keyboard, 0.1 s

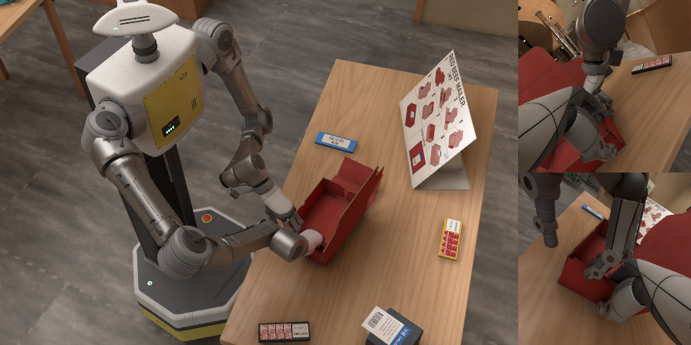R 68 1571 916, 1 100 0, 67 -1 75, 6, tips 17 42 133, 25 63 135, 7 65 135, -11 68 131. L -8 1505 970, 12 99 -9, -72 15 67, 50, tips 13 -17 134, 25 -85 136, 7 -82 133, -11 -85 132. Base. Camera 1592, -4 78 62, 100 5 0

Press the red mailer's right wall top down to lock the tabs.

R> x6 L> z3
